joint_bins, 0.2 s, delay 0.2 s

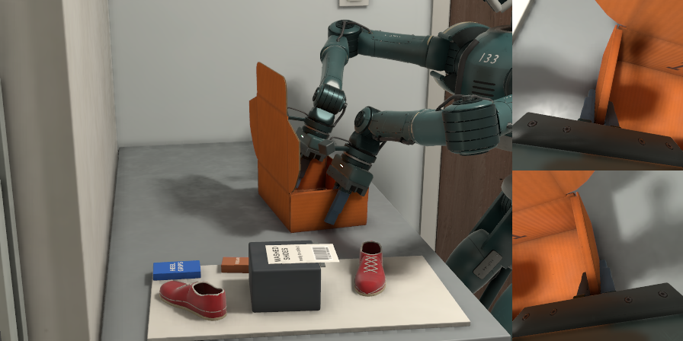R joints 99 35 -113 109 -113 62 -103, 498 -118 25, 40 5 -91, 10 -99 -1, 9. L joints 90 38 -103 116 -122 77 -90, 473 131 27, 43 4 -90, 11 -99 1, 10. Torso joints 327. Base. Camera 846 1620 600, -14 -94 -30, -99 15 -1

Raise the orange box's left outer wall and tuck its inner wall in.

128 128 128 128 128 128 128 16 128 128 128 128 128 128 128 22 128 128 128 128
